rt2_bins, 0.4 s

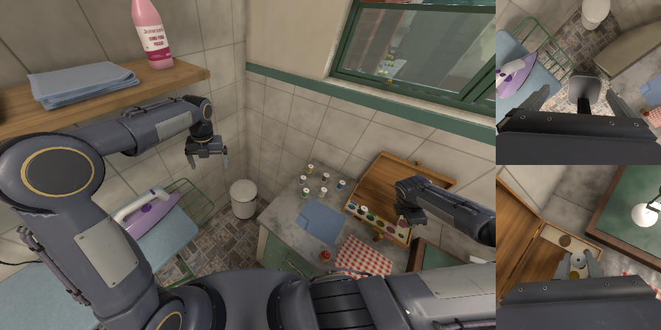R 317 -651 115, -11 -49 -86, -98 22 0, 28. L 481 122 293, 0 0 -100, 0 -100 0, 110. Base. Camera 53 -5 741, 69 -2 -73, -4 -100 0

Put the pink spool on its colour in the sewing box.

0 128 134 118 129 128 123 255 128 128 128 128 128 128 0 128 128 128
